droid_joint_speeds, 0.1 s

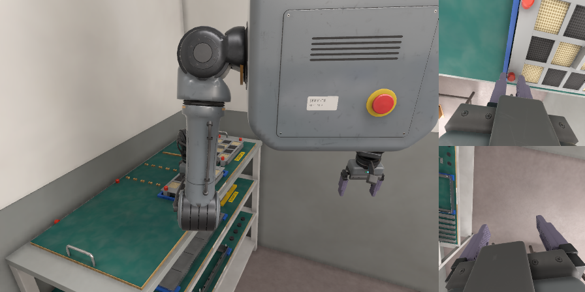R joints 74 51 -120 131 -57 -46 161, 283 -220 101, 20 0 -98, 1 -100 0, 94. L joints -16 4 8 116 29 -102 35, 323 345 71, 0 0 -100, 94 -35 0, 23. Torso joints 536. Base. Camera -570 177 656, 91 7 -41, 6 -100 -3

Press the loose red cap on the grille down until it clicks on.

[0.00, 0.01, 0.00, 0.00, 0.00, 0.00, -0.01, 0.00, -0.01, -0.09, 0.03, -0.12, 0.00, 0.15, -0.07, 0.76, 0.000, 0.000, 0.000, 0.00]
